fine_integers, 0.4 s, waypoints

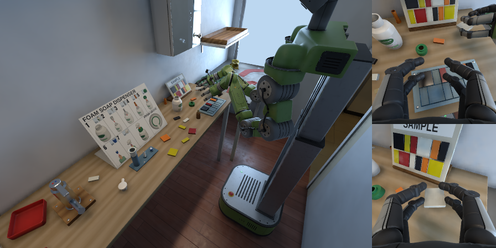R 672 -225 67, 75 37 -55, 44 -90 0, 22, tips 18 -21 144, 18 17 143, -18 30 146, -18 -28 146. L 512 -62 102, 68 -16 -72, -22 -97 1, 40, tips 18 28 147, 18 -28 147, -18 -28 147, -18 28 147. Base. Camera 43 888 712, 44 -64 -63, -83 -55 -2
67154,-22480,6746,-25210,-5861,-13572,2223,1843,-2118,14444,1842,1705,14317,-1842,2998,14639,-1842,-2835,14614,51231,-6231,10249,28125,-3154,11422,3960,1842,2793,14704,1842,-2767,14687,-1842,-2814,14658,-1842,2777,14670,0,0,0

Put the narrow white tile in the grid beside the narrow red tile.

62723,-19108,8463,-27024,-3980,-12771,2185,1843,-2173,14446,1842,1752,14385,-1842,1709,14373,-1842,-1724,14379,52749,1525,11693,24959,-9091,10683,4040,1842,2778,14701,1842,-2784,14682,-1842,-2832,14652,-1842,2791,14664,3,9,-3
